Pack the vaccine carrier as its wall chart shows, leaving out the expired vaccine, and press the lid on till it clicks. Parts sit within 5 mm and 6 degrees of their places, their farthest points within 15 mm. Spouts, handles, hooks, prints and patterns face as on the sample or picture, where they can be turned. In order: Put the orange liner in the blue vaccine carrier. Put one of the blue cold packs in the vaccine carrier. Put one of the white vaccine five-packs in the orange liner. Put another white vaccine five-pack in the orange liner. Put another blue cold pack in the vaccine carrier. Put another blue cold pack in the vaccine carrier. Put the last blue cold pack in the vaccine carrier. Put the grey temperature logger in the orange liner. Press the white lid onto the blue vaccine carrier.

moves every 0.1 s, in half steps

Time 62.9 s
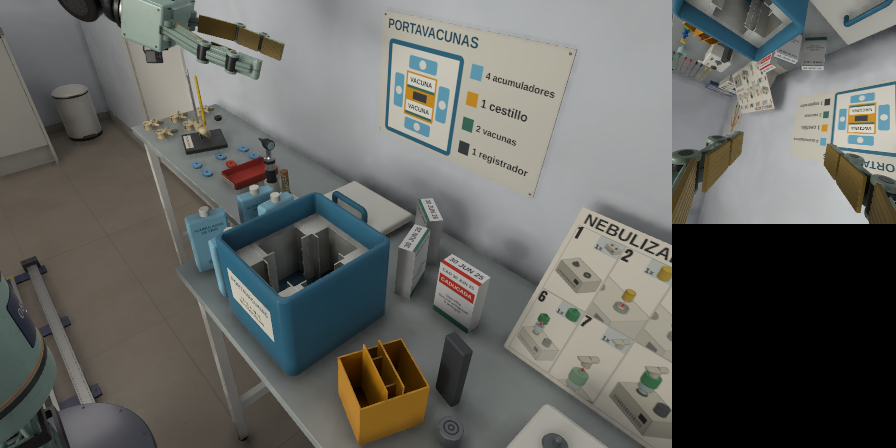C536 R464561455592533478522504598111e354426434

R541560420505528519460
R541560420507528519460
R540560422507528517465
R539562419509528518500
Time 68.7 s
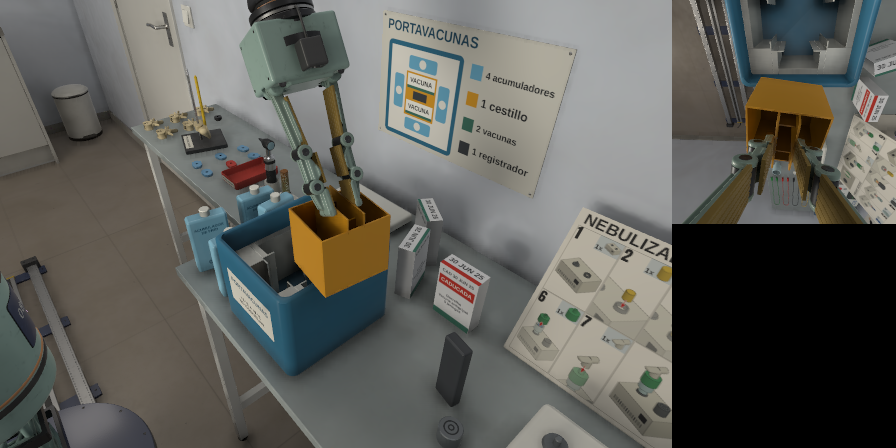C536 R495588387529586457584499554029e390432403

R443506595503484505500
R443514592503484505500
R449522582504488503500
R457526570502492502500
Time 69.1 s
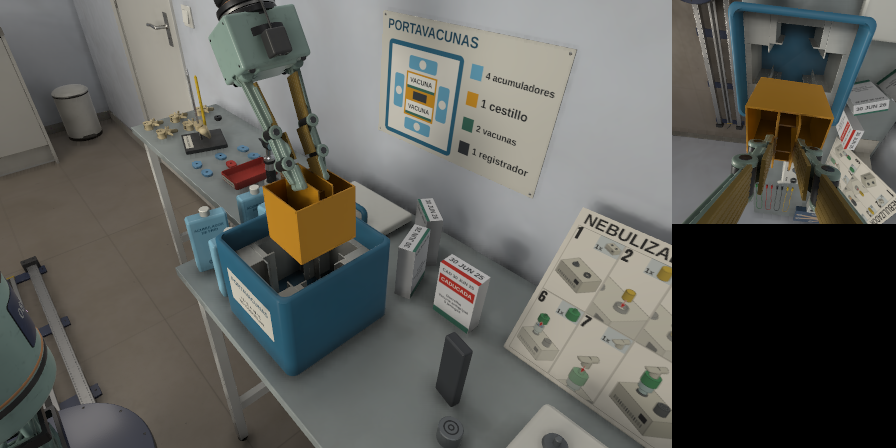C536 R483590406533586460578499563029e382430410

R472526546
R485522526
R494514509
R497506504
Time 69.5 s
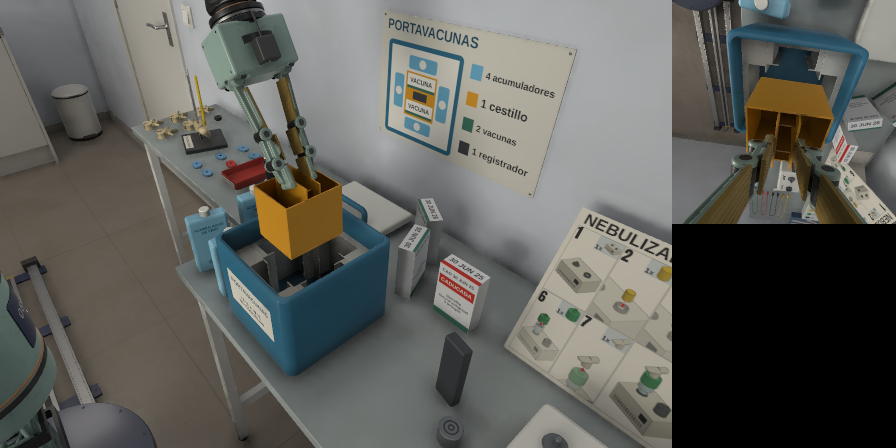C536 R479594413533586461577500564029e382431414

hold
hold
R500518500
R502536500502500502500
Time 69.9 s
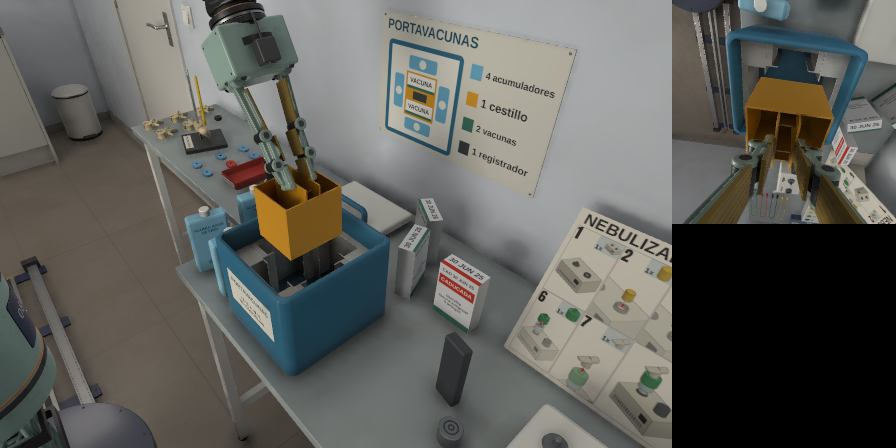C536 R479595413532586462577500564029e383431415

R502554500
R500558500502500500500
R500554500
R500544500
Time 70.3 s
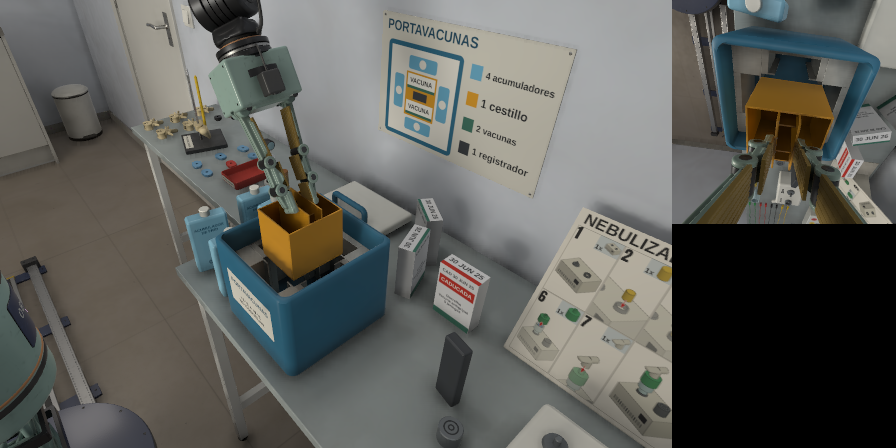C536 R479608413532587462577500564029e392436418

R500540502
R500542502
R500556500
R500570500
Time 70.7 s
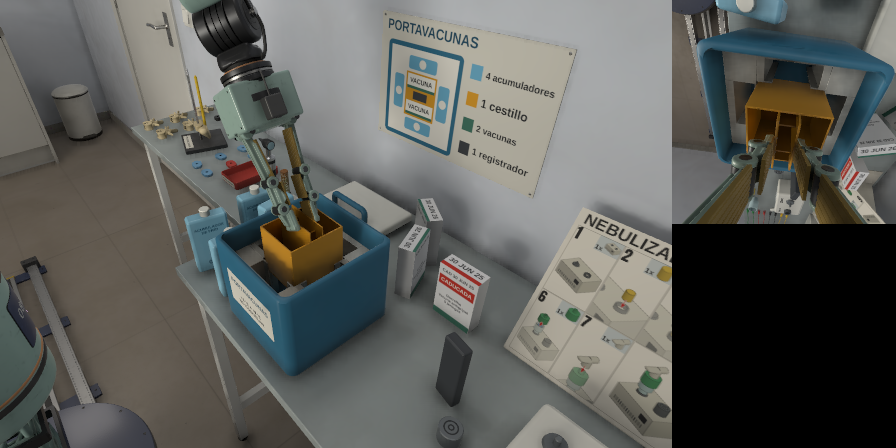C536 R479616413532587462577500564029e400442421

R500582500
R498582500
R498568500
R498552502
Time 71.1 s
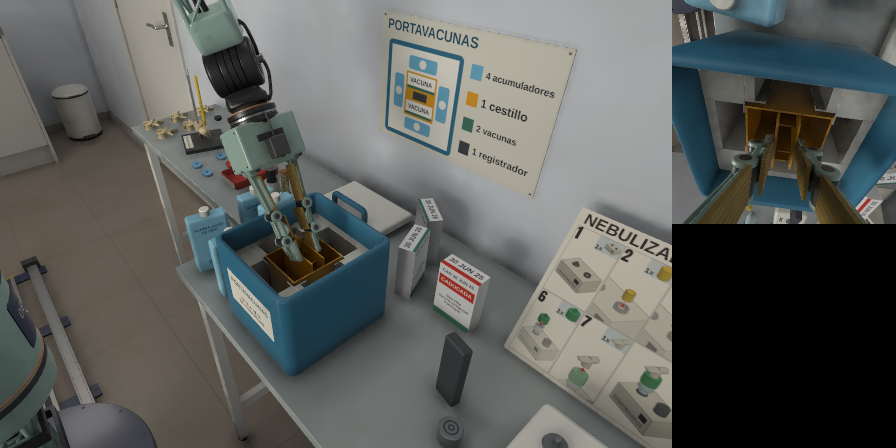C536 R479635413532587462577500564029e412452427

R498532502
R500516500
R500504500
hold
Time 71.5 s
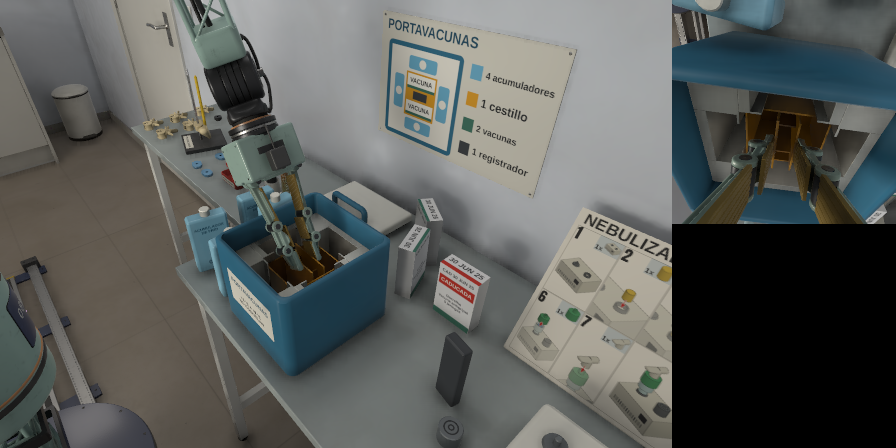C536 R479640413532587462577499564029e415455429

hold
R500504498502500502510
R500504498502500502507
hold
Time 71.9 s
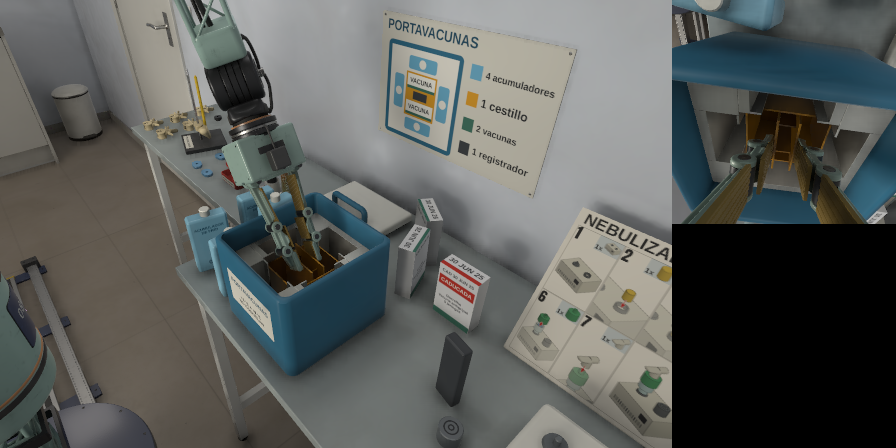C536 R479640413532587463577500564036e416455429

hold
hold
hold
hold
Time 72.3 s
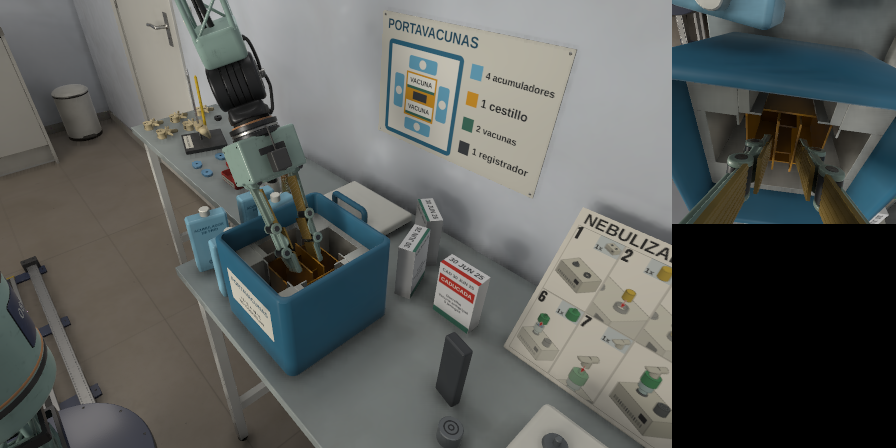C536 R479640413532587463577500564037e416455428

R500486500
R498468500
R496440501503500496500
R491422505509500494500
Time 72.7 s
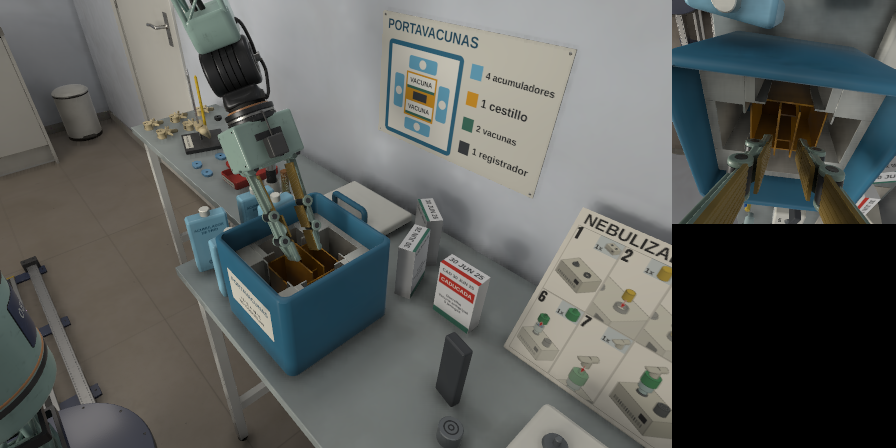C536 R479631414533587464576497564037e410450426

R478422512520502491500
R466434520528502491540
R455450527532502493540
R446462531535502496540
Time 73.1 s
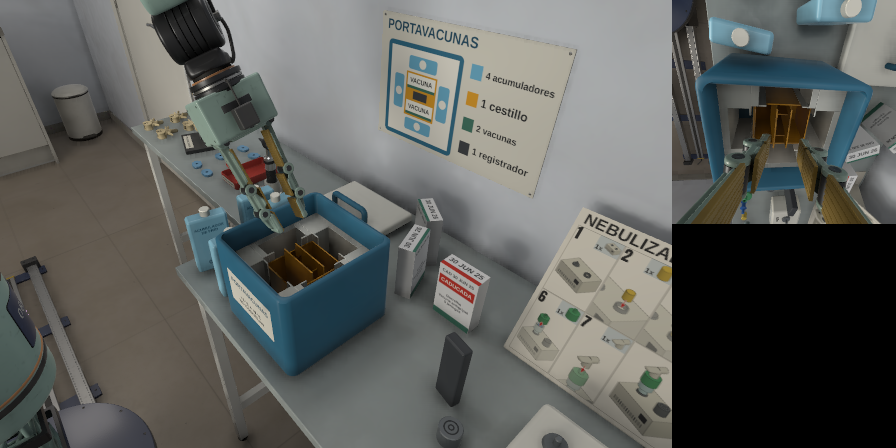C536 R471617418539590482577479561048e392436415

R441476536536502502540
R435486537537504507540
R434496539536504513540
R430504538536504516532
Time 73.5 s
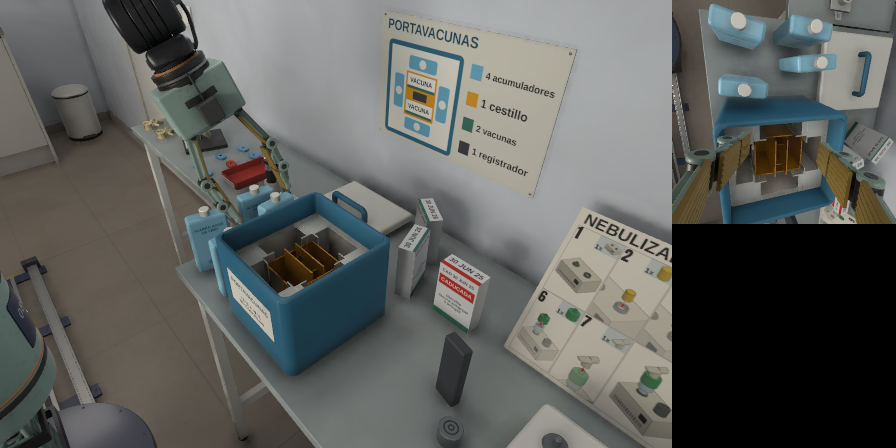C536 R457613427535593504580468551105e380428407

R432510539533504518500
R434516539533504522500
R433524537530504528500
R433526535527504531500
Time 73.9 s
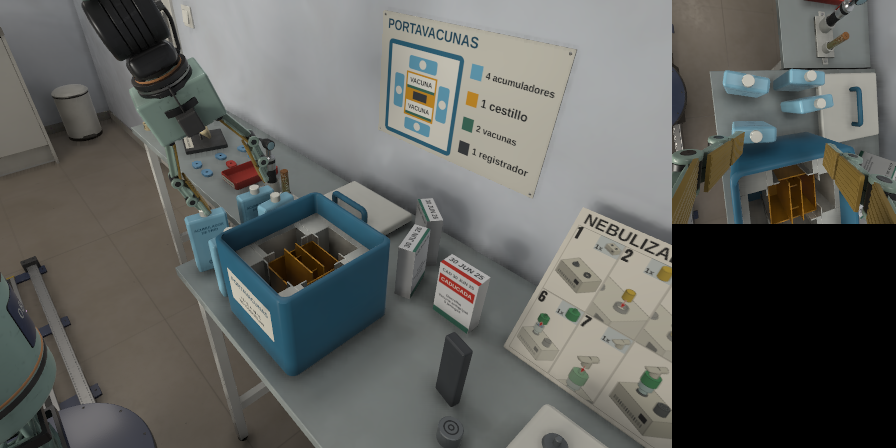C536 R443615435522595524586470541116e378427402

R437526534525504533500
R441524532523504532500
R445528533518502534500
R447530533516502535500
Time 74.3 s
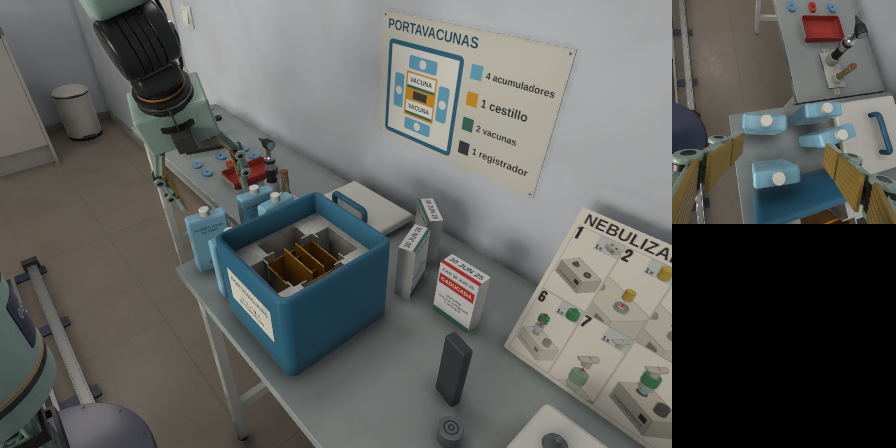C536 R431620442502593536593485535116e386430401

R454536530513500533500
R461538526509498528500
R472534519505496519500
R486526512502496511500
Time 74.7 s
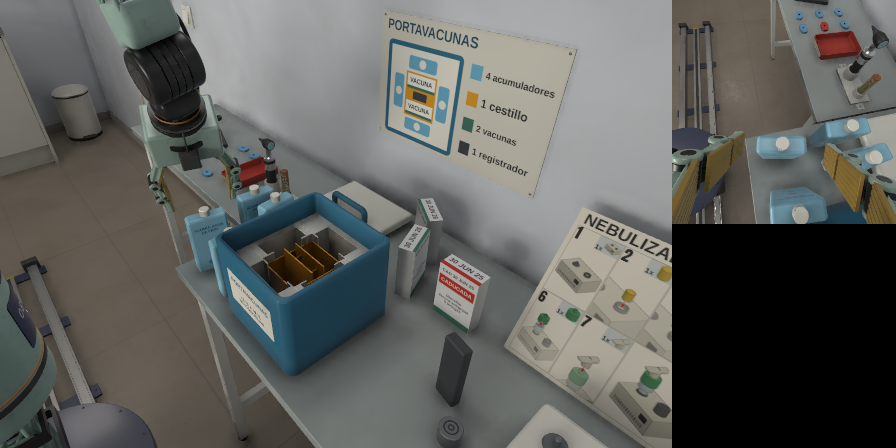C536 R424627447486590541594499535116e399438404

R493514505
R498504500502500502500
hold
R500500500
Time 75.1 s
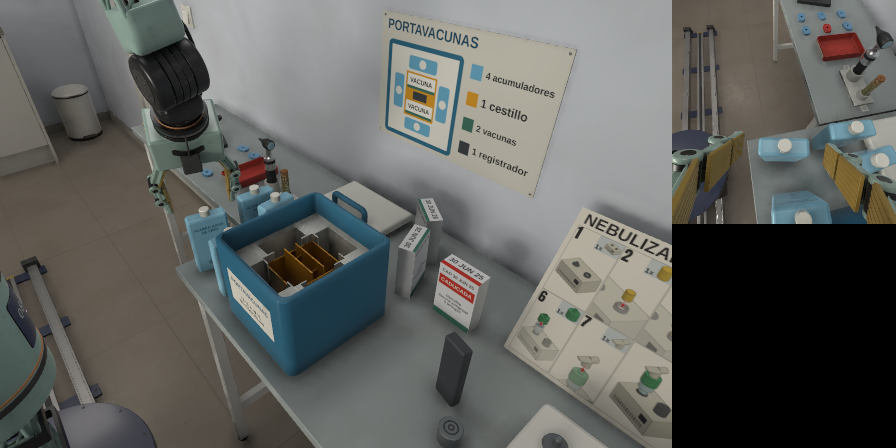C536 R423628447485590541593500535116e402440405

R500502502
R500508502500498500500
R499518504
R501532508500496500500
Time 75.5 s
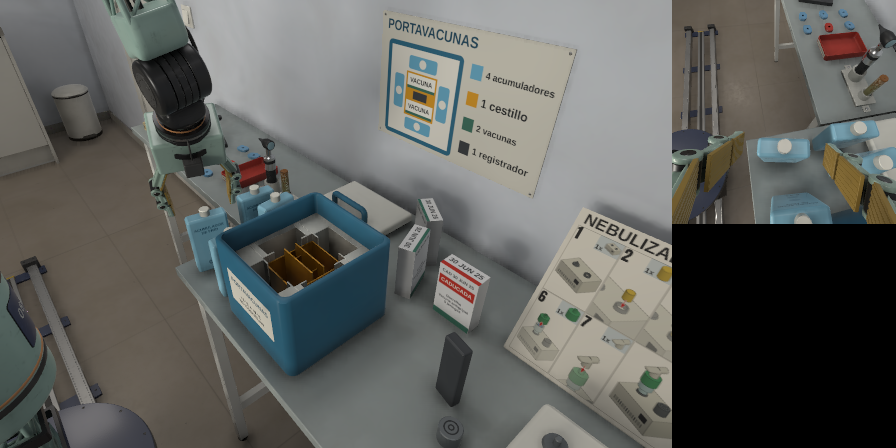C536 R423631448484590541593500537116e404441405

R498542510500492500500
R498542510
R497534508
R497522504
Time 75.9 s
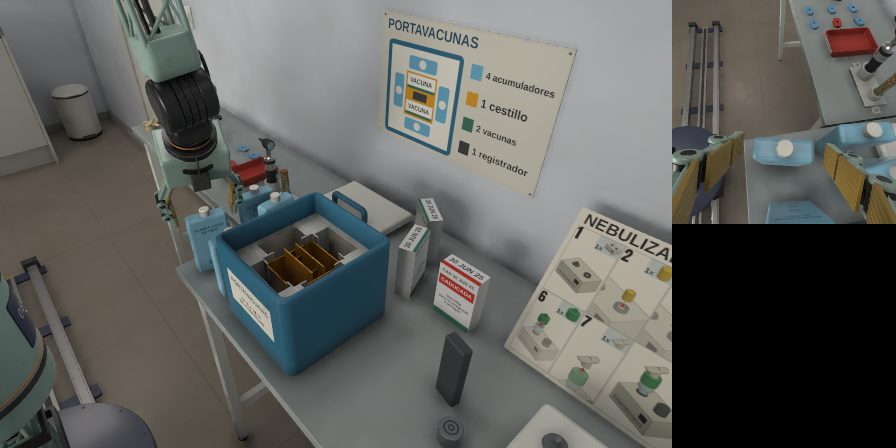C536 R422640450482590540592500540116e413448409

R500514502500500500465
R500506502
R500504502
R498502500
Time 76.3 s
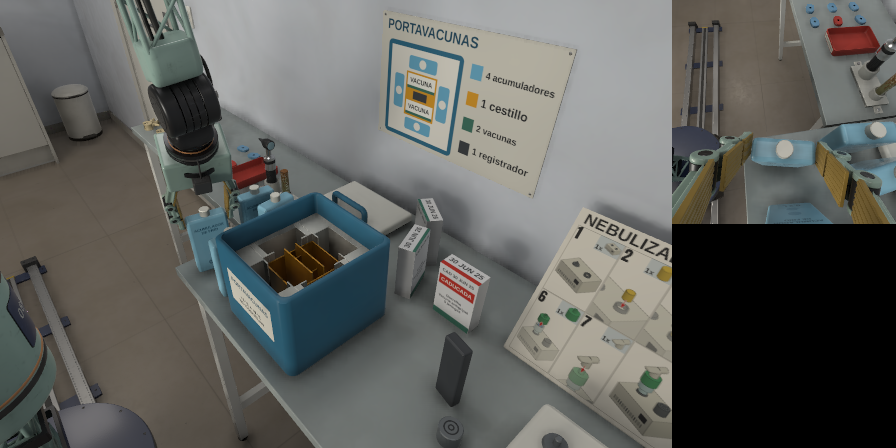C536 R422641451482590540592500540091e415450410

hold
hold
hold
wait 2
R500486500
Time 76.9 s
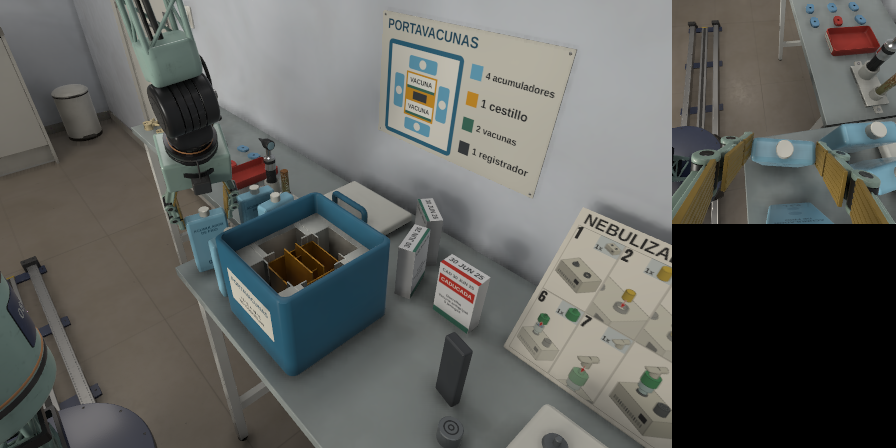C536 R422641450482590540592500540091e415450410

R500466500
R500436500500502498500
R504412499500506498500
R509400495500514500500
